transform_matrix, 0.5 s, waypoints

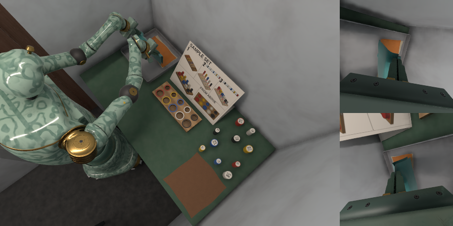R 681 25 163, 58 -9 -81, -80 12 -59, 2. L 703 221 164, 58 -7 -81, 80 -12 58, 2. Base. Camera 212 -571 1164, 23 25 -94, 71 -71 -1
right matrix: -0.152 -0.802 0.578 0.681 -0.988 0.119 -0.095 0.025 0.007 -0.585 -0.811 0.163; gripper: 0.002
left matrix: 0.135 0.803 0.580 0.703 0.991 -0.117 -0.069 0.221 0.012 0.584 -0.811 0.164; gripper: 0.002
base: 0.000 0.000 0.000

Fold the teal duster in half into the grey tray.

right matrix: -0.150 -0.736 0.660 0.713 -0.989 0.103 -0.110 0.020 0.012 -0.669 -0.743 0.158; gripper: 0.005
left matrix: 0.137 0.740 0.659 0.735 0.991 -0.108 -0.084 0.217 0.009 0.664 -0.747 0.159; gripper: 0.000
base: 0.000 0.001 0.000
